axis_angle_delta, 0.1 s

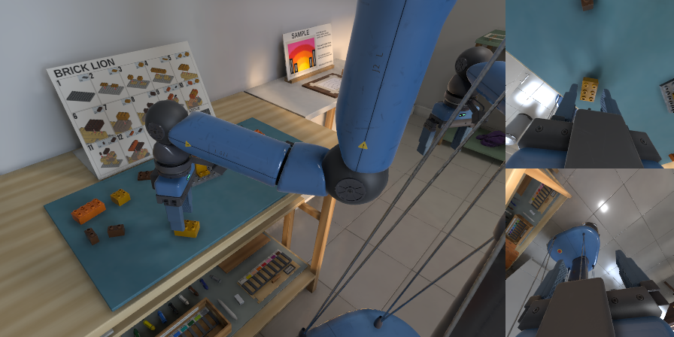R 246 -251 92, 0 0 -100, -21 -98 0, 94. L 299 441 54, 0 0 -100, 84 -54 0, 45. Camera -216 516 539, 74 -34 -58, -41 -91 2

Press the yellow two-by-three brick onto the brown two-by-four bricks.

right position: 0.0 0.0 0.0
left position: -0.1 -0.1 -0.5
